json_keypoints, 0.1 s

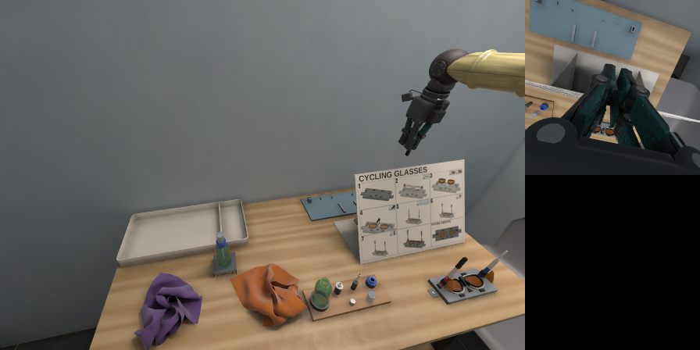R 839 -413 334, 11 3 -99, 28 -96 0, 6. Base. Camera 137 7 678, 81 7 -59, 9 -100 0
{"arm": {"points": [826.1, -416.3, 453.4, 835.6, -400.2, 334.1, 843.1, -425.4, 334.2]}, "base": [0.0, 0.0, 0.000]}

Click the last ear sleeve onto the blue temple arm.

{"arm": {"points": [787.4, -450.9, 466.9, 796.7, -437.6, 347.6, 802.5, -457.2, 347.6]}, "base": [0.0, 0.1, 0.000]}
